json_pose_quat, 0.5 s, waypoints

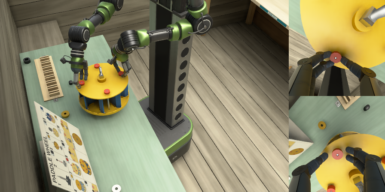R 493 22 191, 0 0 -100, -78 -62 0, 43, tips 0 -31 145, 12 30 146, -12 30 147. L 301 86 187, 0 0 -100, 16 -99 0, 17, tips 0 17 144, 12 -21 146, -12 -13 144. Base. Camera 978 1082 1230, -45 -54 -71, -77 64 -1
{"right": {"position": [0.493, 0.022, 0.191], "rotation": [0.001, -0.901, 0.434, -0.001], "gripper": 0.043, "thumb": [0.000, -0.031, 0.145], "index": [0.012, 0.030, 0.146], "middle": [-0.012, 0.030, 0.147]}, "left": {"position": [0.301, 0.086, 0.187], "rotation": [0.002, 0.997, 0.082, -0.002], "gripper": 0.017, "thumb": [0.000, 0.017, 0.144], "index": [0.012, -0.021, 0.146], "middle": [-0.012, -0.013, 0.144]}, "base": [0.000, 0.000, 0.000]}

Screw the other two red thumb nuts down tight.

{"right": {"thumb": [0.000, -0.030, 0.146], "index": [0.012, 0.030, 0.147], "middle": [-0.012, 0.029, 0.147]}, "left": {"position": [0.301, 0.086, 0.188], "rotation": [0.003, 0.974, -0.227, 0.000], "gripper": 0.000, "thumb": [0.000, -0.002, 0.136], "index": [0.012, 0.004, 0.136], "middle": [-0.012, -0.005, 0.142]}}
